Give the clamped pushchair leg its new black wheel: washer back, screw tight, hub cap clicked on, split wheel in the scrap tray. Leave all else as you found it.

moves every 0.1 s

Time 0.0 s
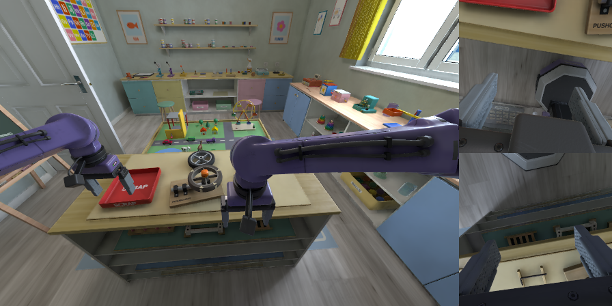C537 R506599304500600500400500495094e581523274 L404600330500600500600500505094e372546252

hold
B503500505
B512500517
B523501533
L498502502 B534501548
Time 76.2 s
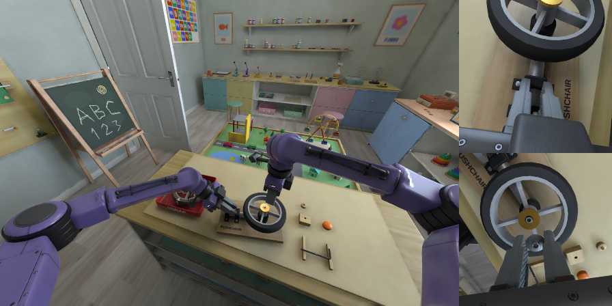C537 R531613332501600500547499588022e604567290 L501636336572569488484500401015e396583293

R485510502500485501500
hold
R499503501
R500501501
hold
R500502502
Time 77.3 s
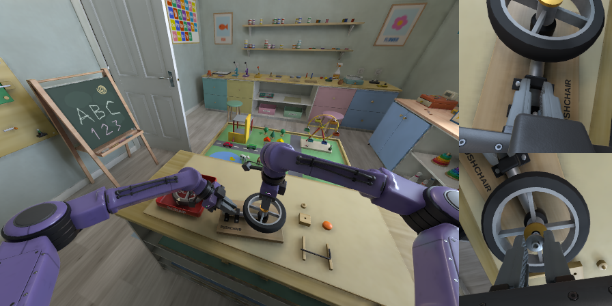C537 R528621332500600500538500592022e602571292 L501636336572569488484500401015e396583293

R500512502
R500508502
hold
hold
hold
hold
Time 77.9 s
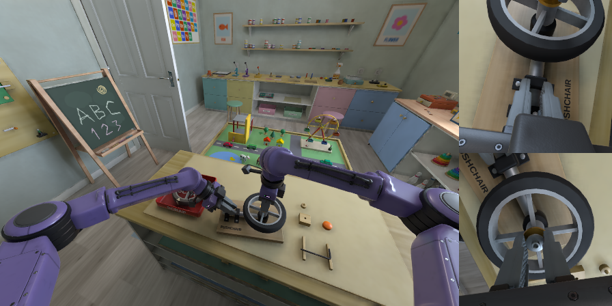C537 R528624332500600500538500592022e602573292 L501636336572569488484500401015e396583293

R500502501500522500500e501497499
R500502501500545500500
R500502501499561500500e499488499
R500502501499565500500
R500502501499566500500
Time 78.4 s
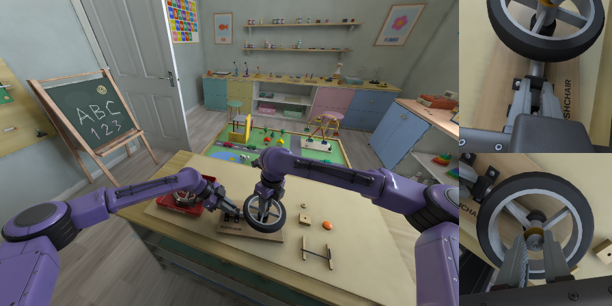C537 R528624332500600500585500553022e602569292 L501636336572569488484500401015e396583293

R500502501500567500500e498484498
R500502501500567501500
R500502501500567501500
R500502501500566501500e497483497
R500502501500566501500
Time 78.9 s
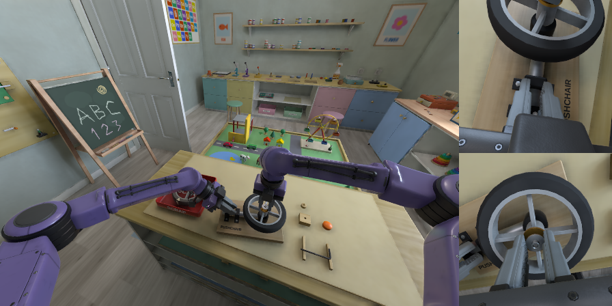C537 R528624332501600500589500455022e600561291 L501636336572569488484500401015e396583293

R500502501500566501500e497485497
R500502501500567501500
R500502501500567501500
R500502501500567501500e495482495
R500502501500566500500
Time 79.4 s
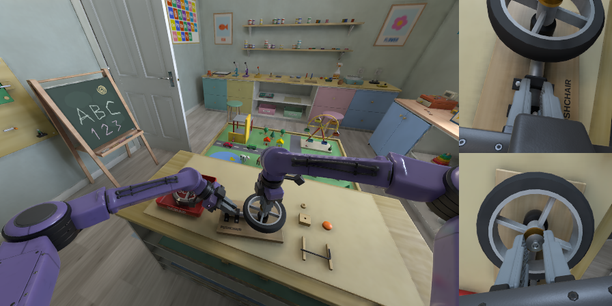C537 R528624332500600500508500400022e598553289 L501636336572569488484500401015e396583293

R500502501500566500500e493483496
R500502501500566500500
R500502501500567500500e490480495
R500502501500567500500
R500502501500567500500e487479494
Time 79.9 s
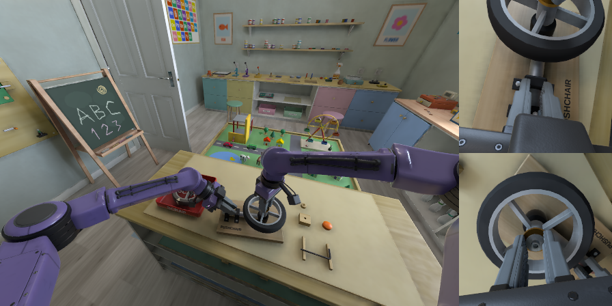C537 R528624332500600500419500442022e594544287 L501636336572569488484500401015e396583293

R500502501500566500500
R500502501500566500500e483478493
R500502501500566500500
R500502501500566500500e479477492
R500502501500566500500
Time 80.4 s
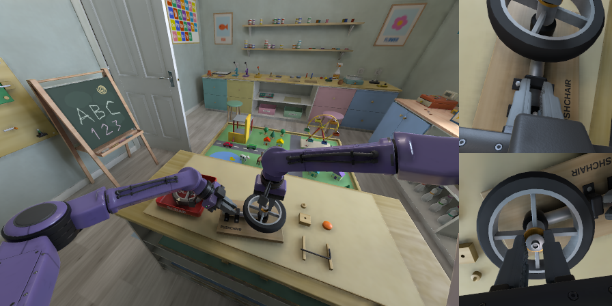C537 R528624332500600500408500538022e586533284 L501636336572569488484500401015e396583293

R500502501500567500500e475478491
R500502501500567500500
R500502501500567500500
R500502501500566500500e468480489
R500502501500562500500
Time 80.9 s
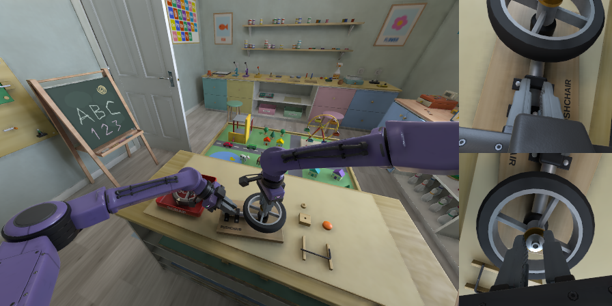C537 R528624332500600500485500599022e574523279 L501636336572569488484500401015e396583293

R500502501500544500500
hold
hold
hold
hold
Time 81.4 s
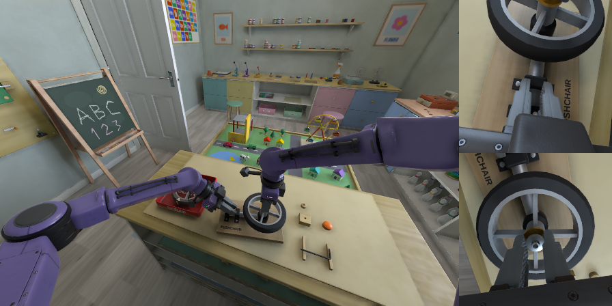C537 R528624332500600500524500597022e568520277 L501636336572569488484500401015e396583293

R500502501500499500510
R500502501500499500509
hold
hold
R500501501500488500500
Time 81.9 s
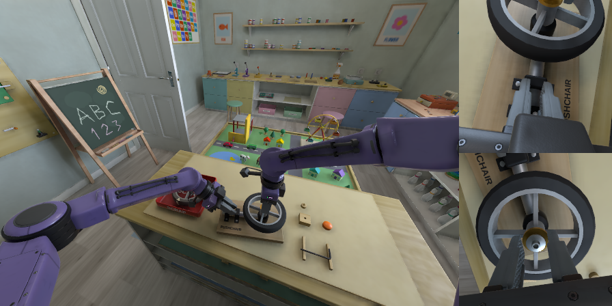C537 R528624332500600500523500597031e568520277 L501636336572569488484500401015e396583293

R500501501499467500500e519510507
R500501501499448500500
R501501502500438500500e533520512
R501501502500436500500
R500501502500436500500e530523512
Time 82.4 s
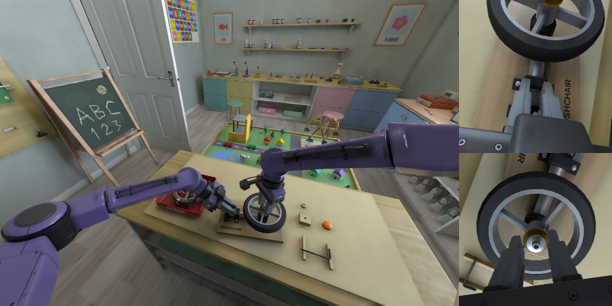C537 R528624332500600500453500588031e578526280 L501636336572569488484500401015e396583293

R500501502500436500500
R500501502500435500500e525525510
R500501501500435500500
R500501501499436500500e520525509
R500501501499436500500
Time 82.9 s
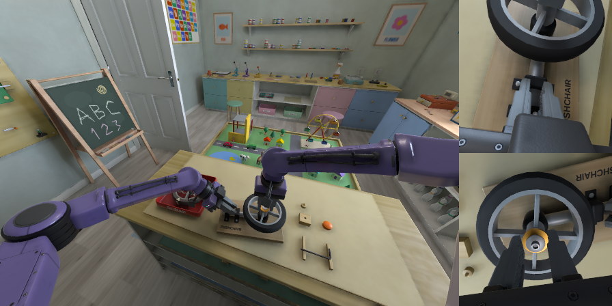C537 R528624332500600500400500509031e589537285 L501636336572569488484500401015e396583293

R500501502500436500500e516524508
R500501502500435500500
R500501501500435500500e513523507
R500501501500435500500
R500501501500436500500e510522506
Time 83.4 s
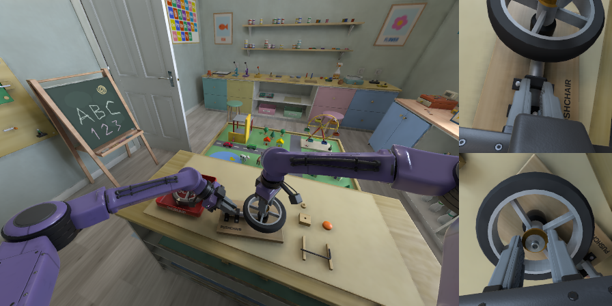C537 R528624332500600500438500421031e596547288 L501636336572569488484500401015e396583293

R500502501500436500500
R501502502500436500500e508521505
R500501502500435500500
R500501502500435500500e506520504
R500501501500435500500
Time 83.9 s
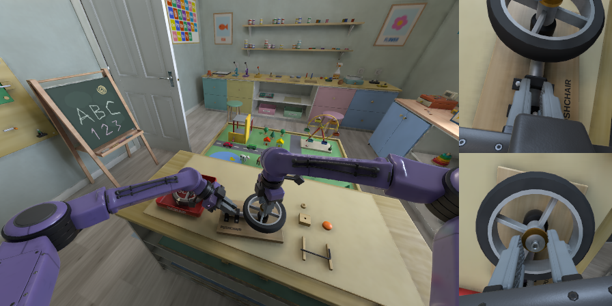C537 R528624332500600500532500405031e599555290 L501636336572569488484500401015e396583293

R501501501500436500500e505519503
R500501501500436500500
R500501501500435500500e503519504
R500501502500435500500
R500501502500435500500
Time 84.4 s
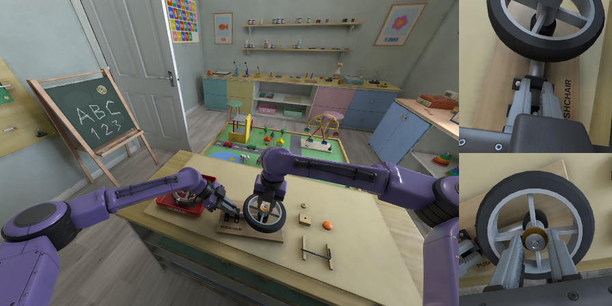C537 R528624332500600500597500476031e601563291 L501636336572569488484500401015e396583293

R500501502500436500500e503517502
R500501501500436500500
R500502501500435500500
R500501501500435500500e501517502
R500501501500435500500
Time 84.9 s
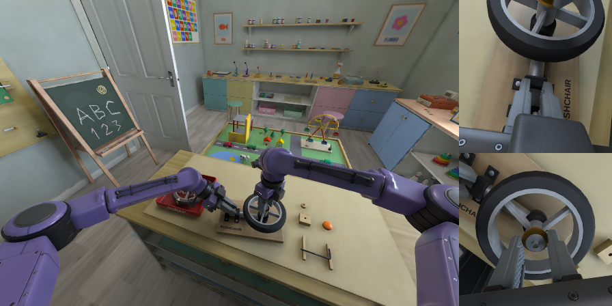C537 R528624332500600500573500568031e602570292 L501636336572569488484500401015e396583293

R501501501500436500500
R501501502500447500500
R500501502500468500500
hold
hold
